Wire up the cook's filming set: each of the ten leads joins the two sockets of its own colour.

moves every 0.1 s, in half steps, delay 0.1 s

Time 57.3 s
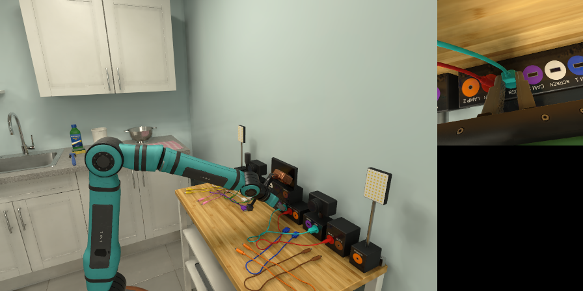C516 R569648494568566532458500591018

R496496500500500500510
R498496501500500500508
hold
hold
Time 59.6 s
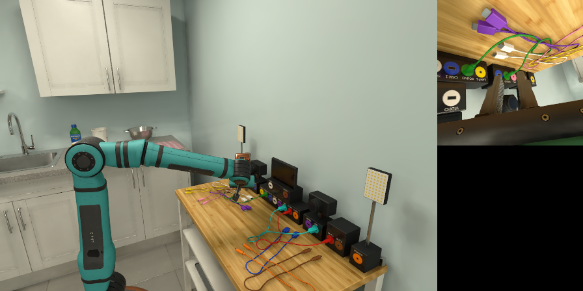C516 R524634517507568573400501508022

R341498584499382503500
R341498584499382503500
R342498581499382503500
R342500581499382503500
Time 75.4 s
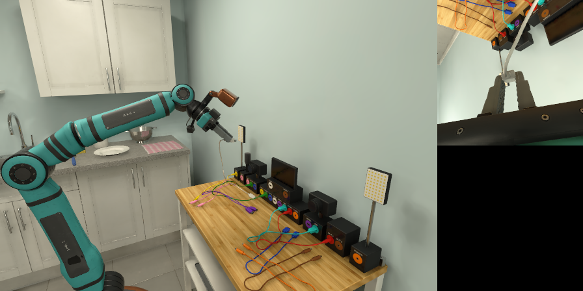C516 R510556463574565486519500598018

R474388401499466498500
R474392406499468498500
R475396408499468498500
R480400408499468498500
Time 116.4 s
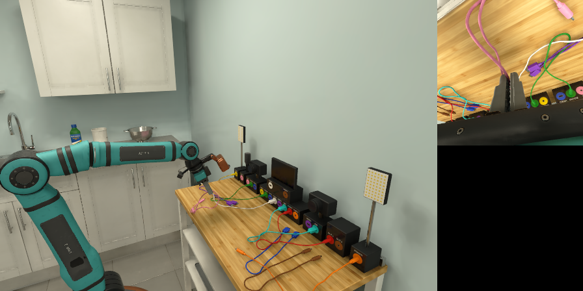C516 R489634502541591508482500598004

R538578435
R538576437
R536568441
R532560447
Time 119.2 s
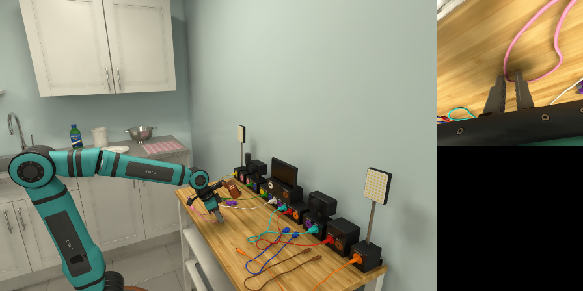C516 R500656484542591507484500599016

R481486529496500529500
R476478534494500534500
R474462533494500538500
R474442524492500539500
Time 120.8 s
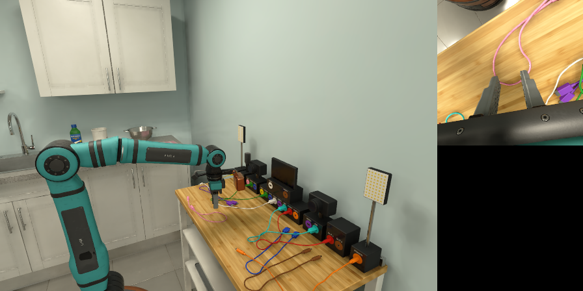C516 R493642491500600500484500599033

hold
hold
hold
hold
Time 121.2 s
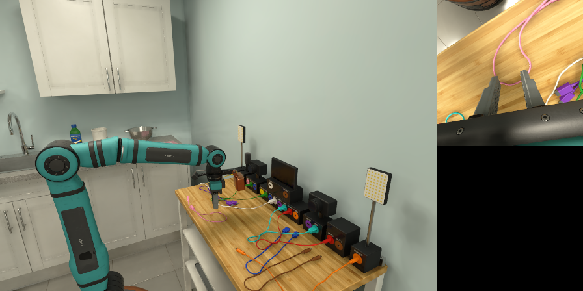C516 R493642491500600500484500599033

hold
hold
hold
hold
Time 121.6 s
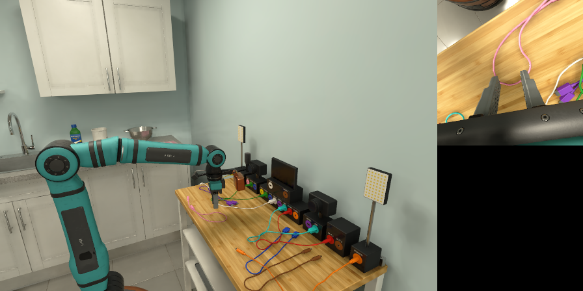C516 R493642491500600500484500599033

hold
hold
hold
hold
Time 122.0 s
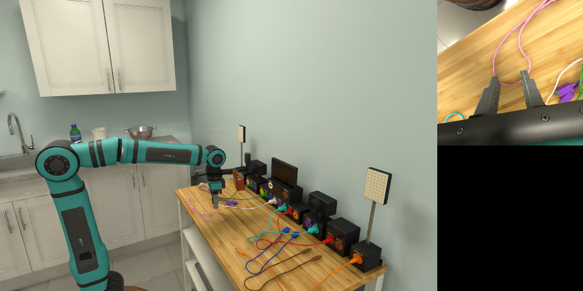C516 R493642491500600500484500599033

hold
hold
hold
hold
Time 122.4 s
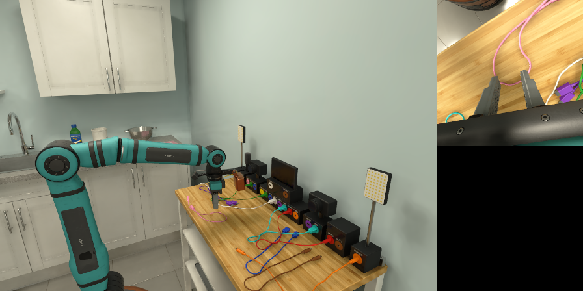C516 R493642491500600500484500599033

hold
hold
hold
hold
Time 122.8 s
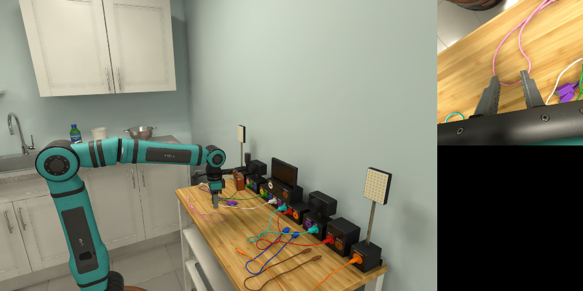C516 R493642491500600500484500599033

hold
hold
hold
hold
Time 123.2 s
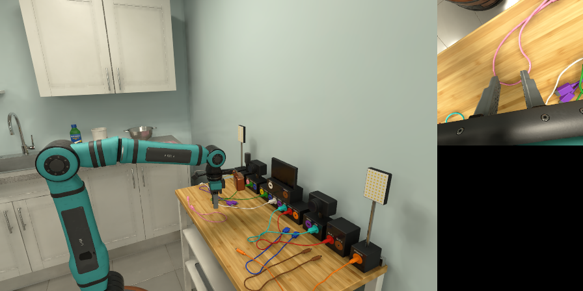C516 R493642491500600500484500599033

hold
hold
hold
hold
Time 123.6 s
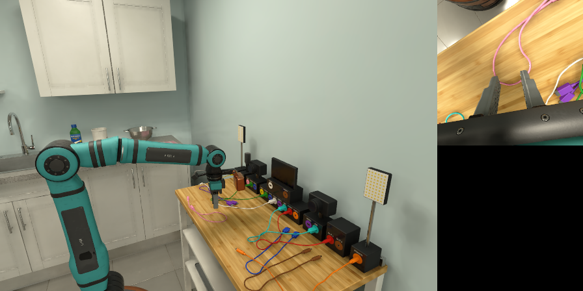C516 R493642491500600500484500599033

hold
hold
hold
hold
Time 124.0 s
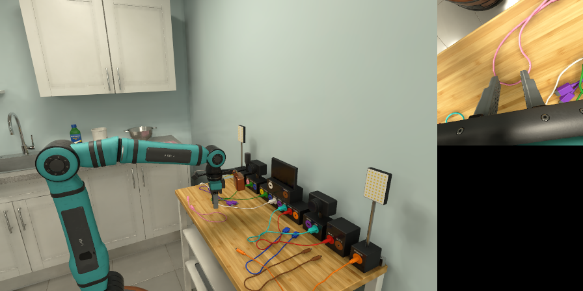C516 R493642491500600500484500599033

hold
hold
hold
hold
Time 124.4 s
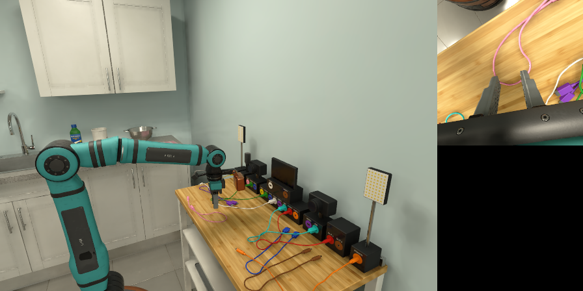C516 R493642491500600500484500599033

hold
hold
hold
hold
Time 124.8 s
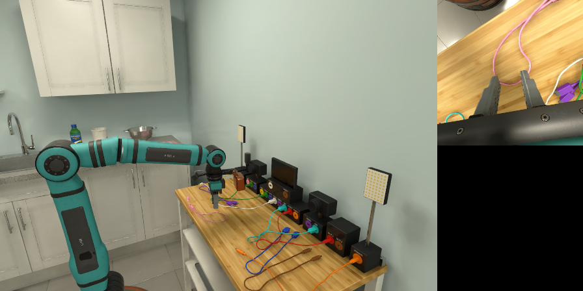C516 R493642491500600500484500599033

hold
hold
hold
hold
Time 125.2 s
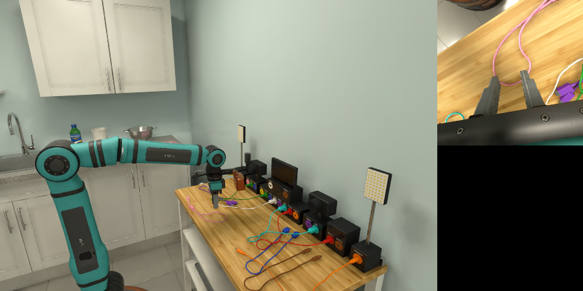C516 R493642491500600500484500599033

hold
hold
hold
hold
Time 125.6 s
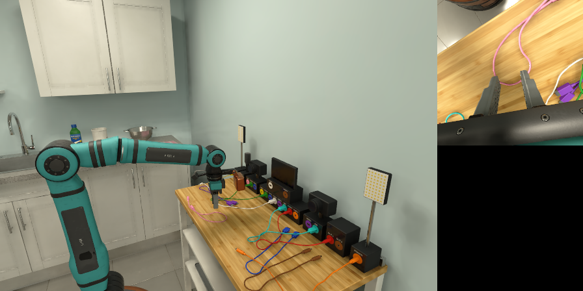C516 R493642491500600500484500599033

hold
hold
hold
hold
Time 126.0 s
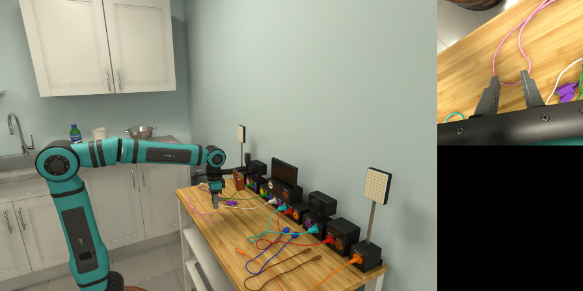C516 R493642491500600500484500599033

hold
hold
hold
hold
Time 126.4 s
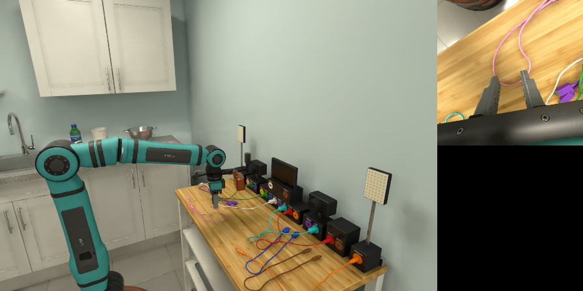C516 R493642491500600500484500599033

hold
hold
hold
hold
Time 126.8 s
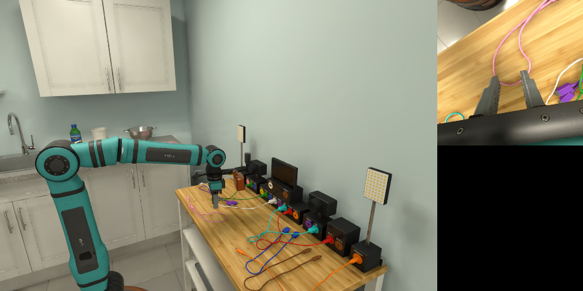C516 R493642491500600500484500599033

hold
hold
hold
hold
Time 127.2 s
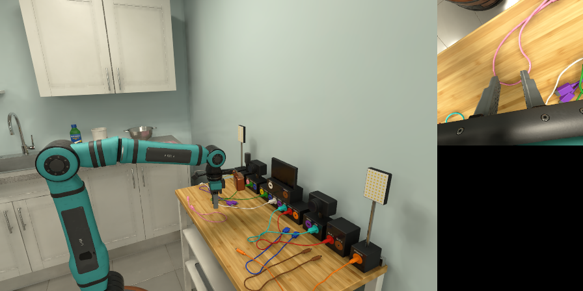C516 R493642491500600500484500599033

hold
hold
hold
hold
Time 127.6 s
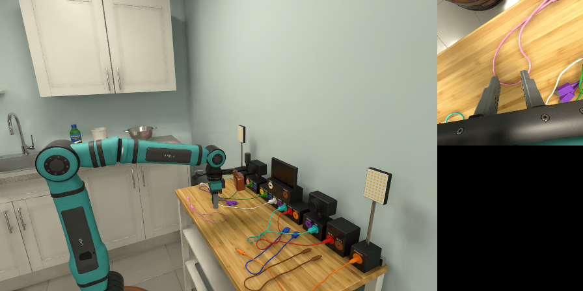C516 R493642491500600500484500599033

hold
hold
hold
hold
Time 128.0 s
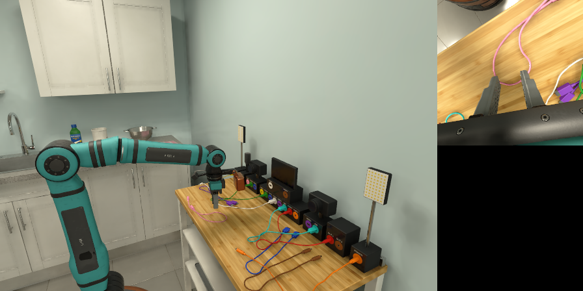C516 R493642491500600500484500599033

hold
hold
hold
hold
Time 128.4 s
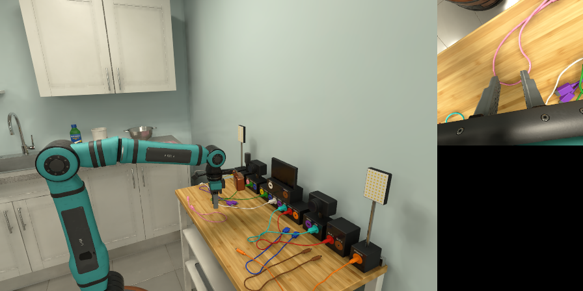C516 R493642491500600500484500599033

hold
hold
hold
hold
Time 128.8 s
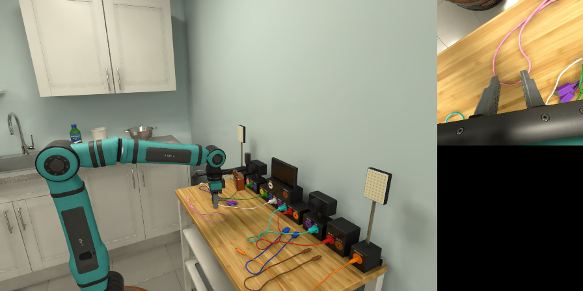C516 R493642491500600500484500599033

hold
hold
hold
hold
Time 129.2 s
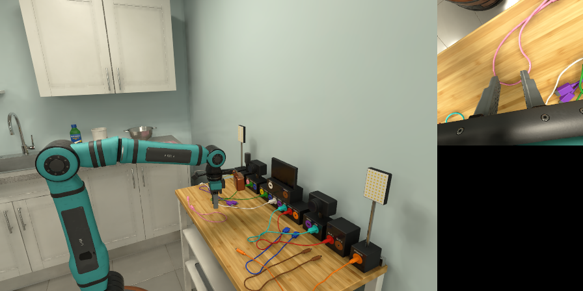C516 R493642491500600500484500599033

hold
hold
hold
hold
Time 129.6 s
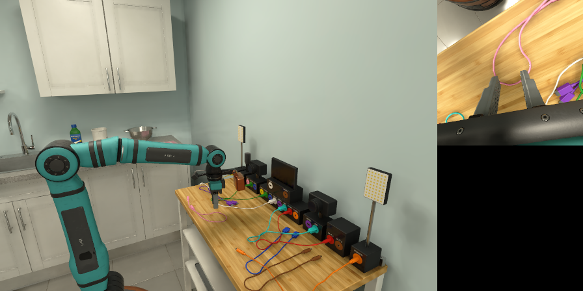C516 R493642491500600500484500599033

hold
hold
hold
hold
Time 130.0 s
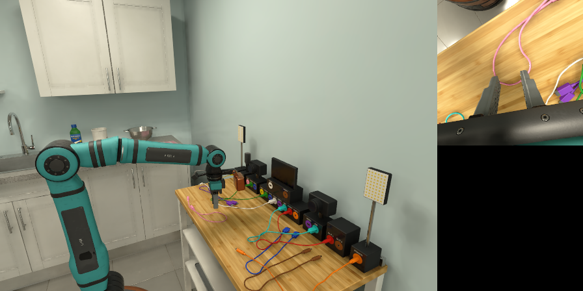C516 R493642491500600500484500599033

hold
hold
hold
hold
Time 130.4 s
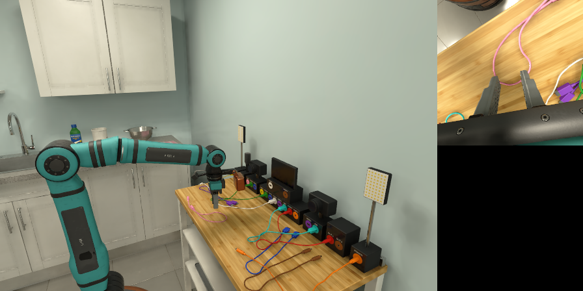C516 R493642491500600500484500599033

hold
hold
hold
hold
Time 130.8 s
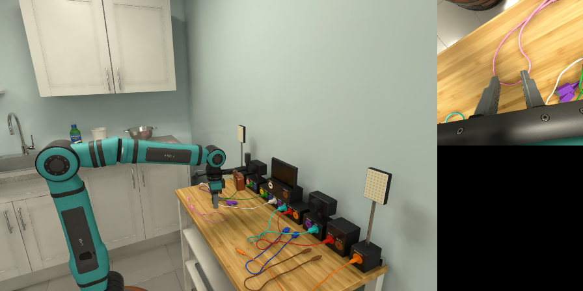C516 R493642491500600500484500599033

hold
hold
hold
hold
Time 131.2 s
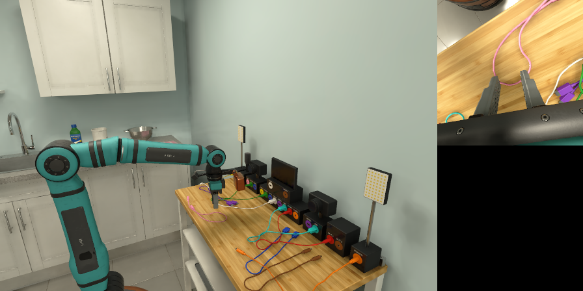C516 R493642491500600500484500599033

hold
hold
hold
hold
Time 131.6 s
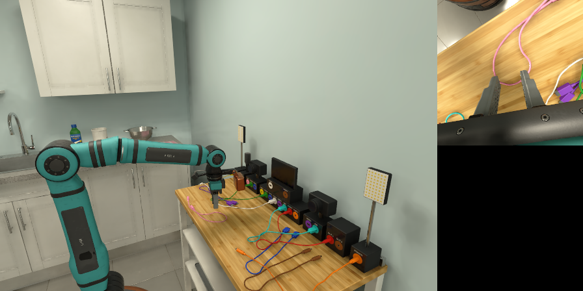C516 R493642491500600500484500599033

hold
hold
hold
R497496499
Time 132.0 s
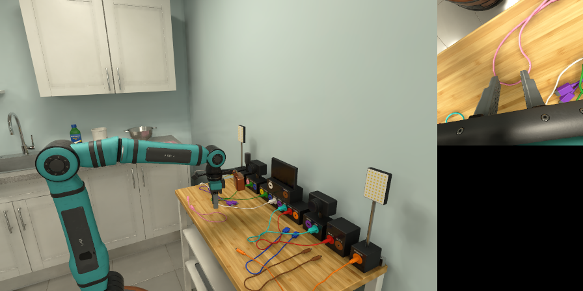C516 R493642491500600500484500599033

R499494498
R509490496500498496500
R528488489502494490497
R566490477505484478500
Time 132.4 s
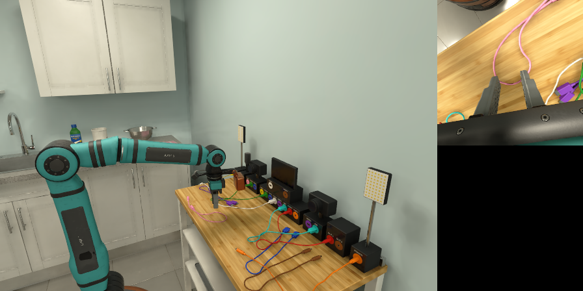C516 R494642491500600500484500599033

R604490463509476464500
R637492452514468455500
R654492446518464449500
R661492442521462447500
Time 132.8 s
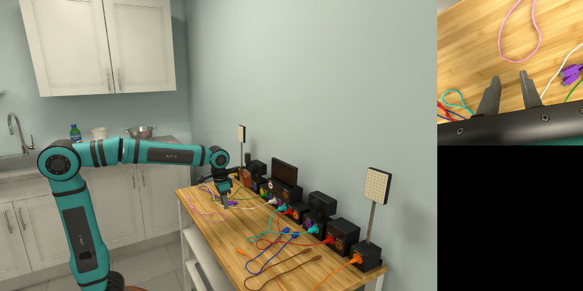C516 R507641486515599505473499596030

R664492439523462447500
R665492438526462448500
R665494436528462448500
R663508437531462449500
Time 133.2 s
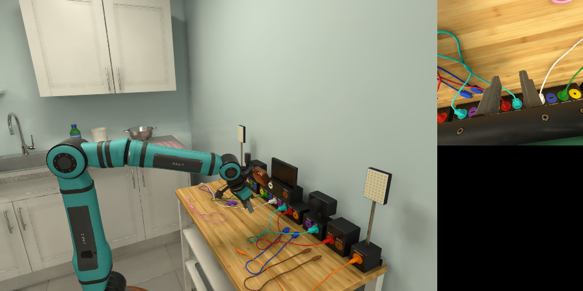C516 R533640476539589523452498588030

R656522438533464453500
R632538447528472462500
R600546458522480472500
R558540477514488482500
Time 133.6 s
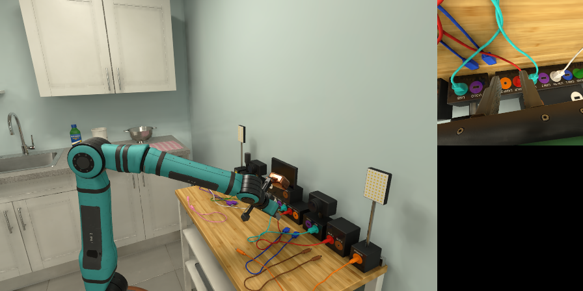C516 R558643466552572546435499576030

R525528488
hold
hold
hold
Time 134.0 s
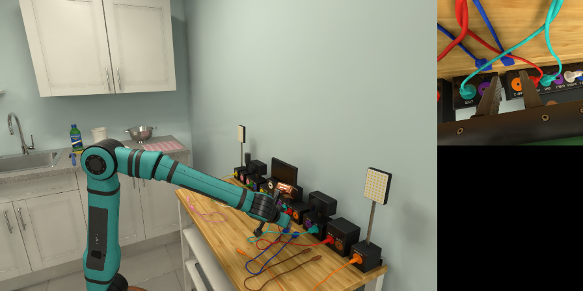C516 R565649463555565553431500572030

R498498501
hold
hold
hold
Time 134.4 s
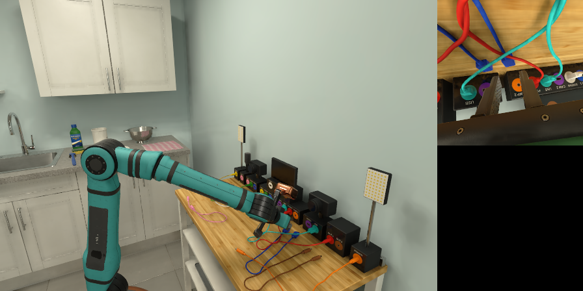C516 R566649463555565552431500572030

hold
hold
R496496502
hold
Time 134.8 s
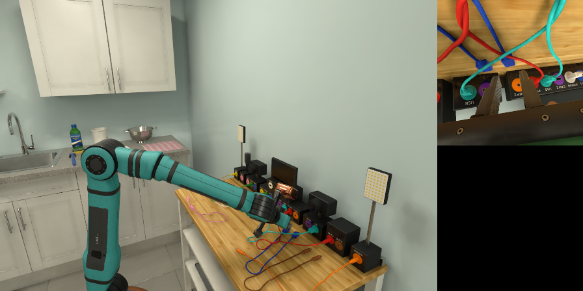C516 R566649463555565552431500572030

hold
hold
hold
hold
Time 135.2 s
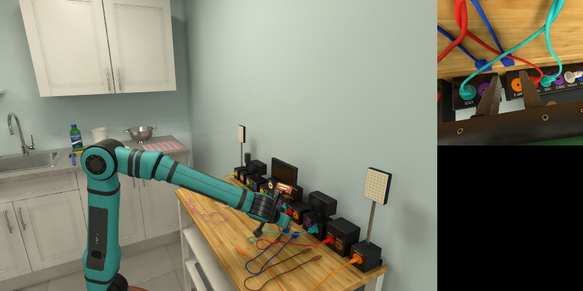C516 R565649463555565552431500572030

hold
hold
hold
hold
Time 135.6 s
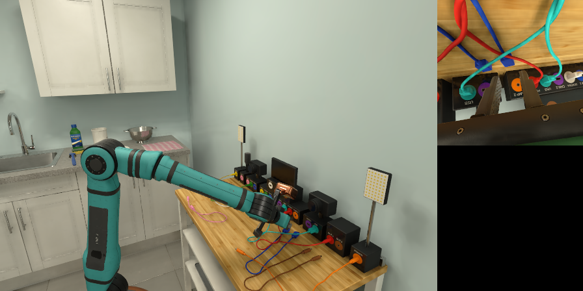C516 R565649463555565552431500572030

hold
hold
hold
hold
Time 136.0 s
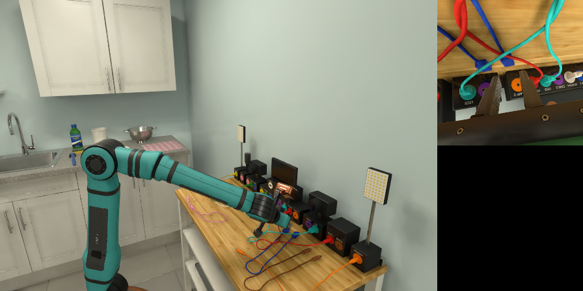C516 R565649463555565552431500572030

R500512504500496500500
R503526507499494498500
R505536511500492500500
R504536509
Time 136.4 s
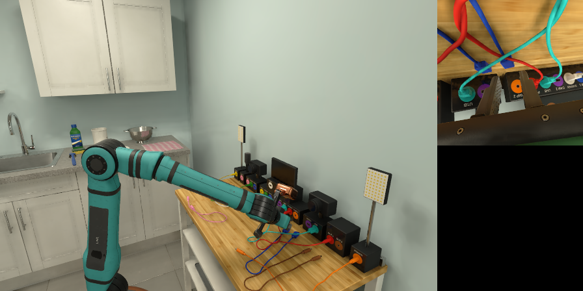C516 R566651464554565553430500571030

R502524508
R500514504
R499506503
hold
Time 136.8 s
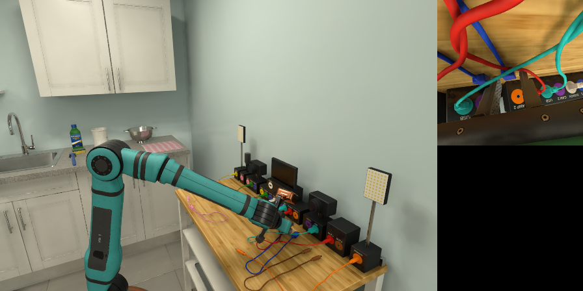C516 R567656465553565554428500570030

hold
R497498499499500498480
hold
hold
